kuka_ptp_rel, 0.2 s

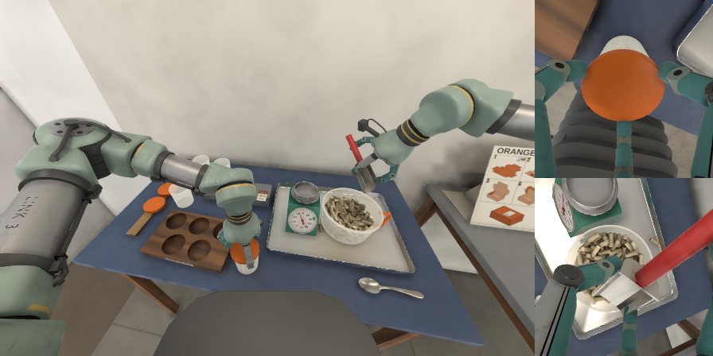R joints 120 59 -111 107 -98 74 -98, 535 -274 1046, 36 30 -89, 55 -83 -6, 88, tips 0 -11 147, 67 41 145, -54 42 145. L joints 100 23 -108 124 -116 87 35, 375 64 882, 0 0 -100, 77 -64 0, 78, tips 0 45 146, 42 -24 146, -41 -24 146. Torso joints 325. Base. Head 0 40. Camera 111 -2 1369, 76 0 -65, 0 -100 0

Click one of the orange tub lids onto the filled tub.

R: PTP_REL {A1 -0.03, A2 -0.03, A3 0.00, A4 -0.07, A5 0.02, A6 -0.01, A7 -0.03}
R: GRIP(73.7)
L: PTP_REL {A1 -0.84, A2 -0.15, A3 -0.54, A4 -0.27, A5 -0.92, A6 -0.42, A7 0.30}
L: GRIP(63.5)
